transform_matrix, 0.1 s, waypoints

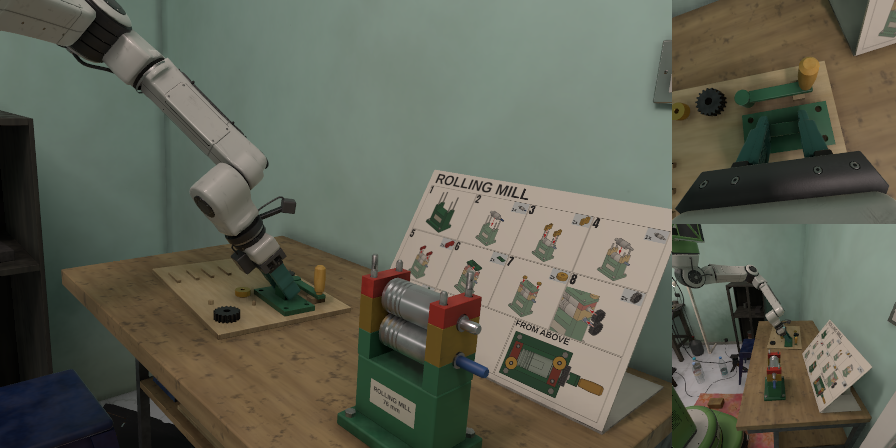R 596 -482 41, 12 -56 -82, -98 -21 0, 40. Base. Camera -355 -210 393, 91 -35 -23, -35 -94 4
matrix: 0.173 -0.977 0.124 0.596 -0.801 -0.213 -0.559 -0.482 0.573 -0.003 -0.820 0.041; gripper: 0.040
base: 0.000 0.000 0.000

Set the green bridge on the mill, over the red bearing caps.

matrix: 0.179 -0.976 0.121 0.595 -0.803 -0.216 -0.555 -0.482 0.568 0.003 -0.823 0.069; gripper: 0.030
